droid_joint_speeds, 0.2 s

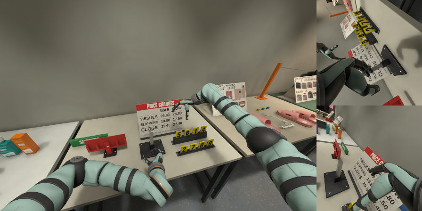R joints 75 37 -41 49 123 -85 2, 629 -130 253, -20 28 -94, 69 72 7, 81, tips 13 -10 103, 20 89 104, 5 90 105. L joints 60 23 -82 115 45 -141 81, 434 44 140, 59 65 -47, -75 67 -2, 34, tips 13 -16 104, 20 -63 105, 5 -62 105. Torso joints 324. Base. Camera 113 -1 628, 86 0 -52, 0 -100 0

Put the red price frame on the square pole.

[-0.29, 0.42, -0.04, 0.82, -0.25, 0.36, 0.56, 0.14, 0.001, 0.050, 0.005, 0.000, -0.065, 0.005, 0.000, -0.055, 0.000, -0.06, 0.27, 0.19, 0.18, -0.02, 0.18, 0.11, 0.65, -0.001, -0.031, 0.000, 0.000, 0.010, 0.000, 0.000, 0.007, 0.000, 0.000, 0.000, 0.000, 0.00]
